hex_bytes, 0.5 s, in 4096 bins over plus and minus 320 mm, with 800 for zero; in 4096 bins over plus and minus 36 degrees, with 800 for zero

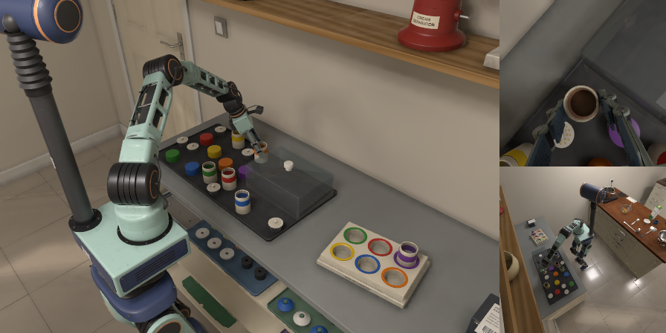R -6 975 1461, 40 91 4, 10 0 -100, 53. Base. Camera 1865, -3 59 81, 100 5 0

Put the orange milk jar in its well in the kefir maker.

9678DF5E78017FC812AFD800800800
